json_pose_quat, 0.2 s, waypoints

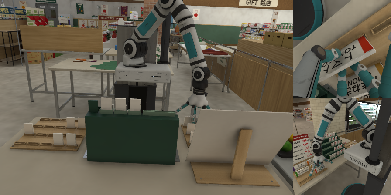R 347 345 44, 0 0 -100, 100 0 0, 18, tips 0 -17 146, 113 -37 129, 10 14 146, -10 14 147, -113 -36 129. Base. Camera 1388 75 531, -94 1 -34, -1 100 4
{"arm": {"position": [0.347, 0.345, 0.044], "rotation": [0.001, -0.706, -0.709, 0.000], "gripper": 0.018, "thumb": [0.000, -0.017, 0.146], "index": [0.113, -0.037, 0.129], "middle": [0.010, 0.014, 0.146], "ring": [-0.010, 0.014, 0.147], "little": [-0.113, -0.036, 0.129]}, "base": [0.000, 0.000, 0.000]}

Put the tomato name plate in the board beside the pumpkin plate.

{"arm": {"position": [0.348, 0.346, 0.044], "index": [0.112, -0.037, 0.129], "ring": [-0.010, 0.015, 0.147], "little": [-0.112, -0.036, 0.129]}}
